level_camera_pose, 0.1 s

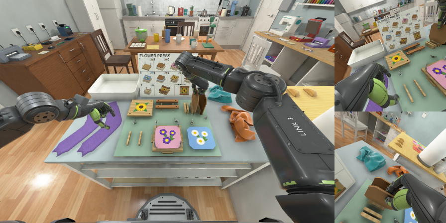R 173 390 529, -2 99 14, 100 2 0, 1, tips 15 37 125, 24 53 126, 7 53 125, -10 40 65, -21 39 59. L -251 379 313, 34 94 0, 1 0 -100, 36, tips 15 -12 124, 16 -82 125, 6 -43 74, -10 -40 66, -21 -39 60. Base. Head 0 46. Camera 1341, 0 72 69, 100 0 0
R543597382498599514600502500001t500500500i500500500m500500500r500500500l500500500 L437595328534594500501500400036t500500500i500500500m500500500r500500500l500500500 B500500500 E500500

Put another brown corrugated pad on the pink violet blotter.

R542589381491599514600509500000t502515495i498494498m499493497r500500497l501500498
